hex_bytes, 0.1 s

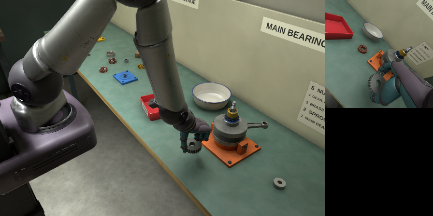R 93 610 649, 0 100 0, 68 0 73, 54, tips 15 13 124, 24 82 125, 6 83 125, -10 40 59, -21 39 53. Base. Camera 692, 0 58 81, 100 1 0

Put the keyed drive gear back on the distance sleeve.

7DD8786FF80080080096D80080080080080080080080080080180C7F17FB80F7F2800800800
